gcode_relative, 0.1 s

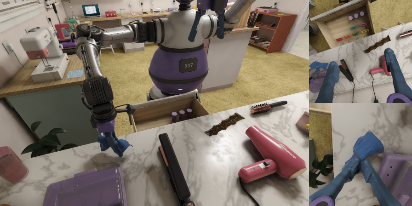R 587 -462 254, 1 -1 -100, 100 -5 1, 2. L 440 -72 537, 0 0 -100, 0 100 0, 100. Camera 971 -383 694, -78 16 -61, 23 97 -3

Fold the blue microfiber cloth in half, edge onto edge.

T1 G91 G1 X-0.8 Y-3.0 Z-0.3 A-1.5 B-1.5 C-3.3 S4.6
T2 G91 G1 X0.0 Y0.1 Z0.0
